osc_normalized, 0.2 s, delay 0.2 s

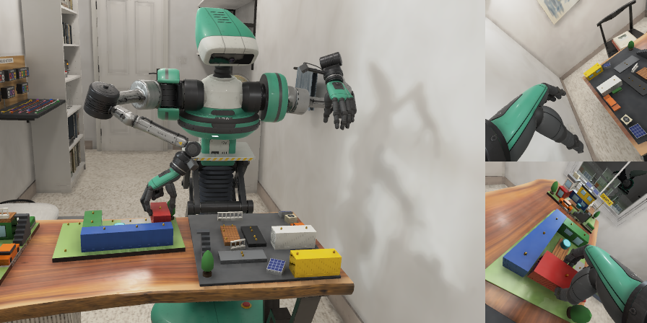R 392 -233 839, 2 -1 -100, 10 -99 1, 46, tips 15 15 125, 24 76 125, 7 76 125, -10 42 56, -22 42 51. L 361 328 1126, 0 -1 -100, -100 1 0, 96, tips 15 12 123, 21 -106 124, 4 -106 125, -13 -107 122, -28 -104 102. Base. Camera 1654 -231 1336, -95 19 -25, 19 98 5

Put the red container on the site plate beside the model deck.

[0.013, 0.004, -0.020, 0.019, 0.017, 0.000, 0.35, 0.000, 0.000, 0.000, 0.000, 0.000, 0.000, 0.000, 0.000, 0.000, 0.000, 0.000, 0.000, 0.000, 0.000, 0.000, 0.000, 0.000, 0.000, 0.000, 0.000, 0.000, -1.00, 0.000, 0.000, 0.000, 0.000, 0.000, 0.000, 0.000, 0.000, 0.000, 0.000, 0.000, 0.000, 0.000, 0.000, 0.000, 0.000, 0.000, 0.000]
